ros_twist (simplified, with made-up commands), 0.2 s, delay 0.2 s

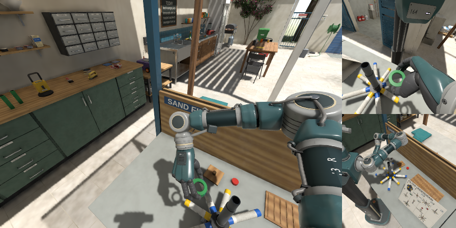R 336 -135 299, -25 -40 -88, -85 53 0, 48, tips 15 14 124, 24 77 125, 7 77 125, -10 42 56, -22 42 51. Base. Camera 141 -16 768, 78 -11 -61, -14 -99 0

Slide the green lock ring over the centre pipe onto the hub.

twist: {linear: {x: -0.114, y: -0.073, z: 0.087}, angular: {x: 0.01, y: 0.01, z: 1.33}}
gripper: {position: 0.033}
thumb: {thumb_x: 0.000, thumb_y: 0.000, thumb_z: 0.000}
index: {index_x: 0.000, index_y: 0.000, index_z: 0.000}
middle: {middle_x: 0.000, middle_y: 0.000, middle_z: 0.000}
ring: {ring_x: 0.000, ring_y: 0.000, ring_z: 0.000}
little: {little_x: 0.000, little_y: 0.000, little_z: 0.000}
cmd_vel: {linear: {x: 0.000, y: 0.000}, angular: {z: 0.00}}
